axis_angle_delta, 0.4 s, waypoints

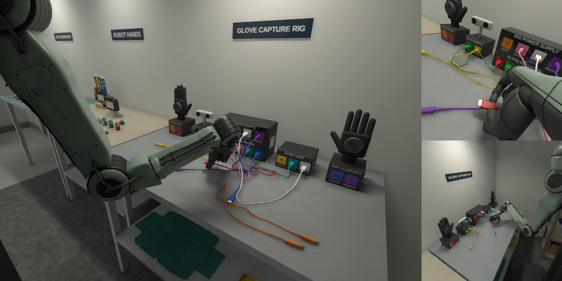R 540 -125 34, -6 35 -93, 98 22 1, 3, tips 22 39 128, 26 69 131, 8 54 76, -13 51 67. Base. Camera -70 -559 467, 74 53 -40, 59 -81 1

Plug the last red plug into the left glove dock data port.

position: 0.4 5.9 1.0; rotation: 0.08 -0.09 -0.99 4.8; gripper: 0.0; thumb: 0.3 1.7 -0.8; index: 0.2 -1.7 -1.0; middle: 0.0 0.0 0.0; ring: 0.0 0.0 0.0
base: 0.0 0.0 0.0
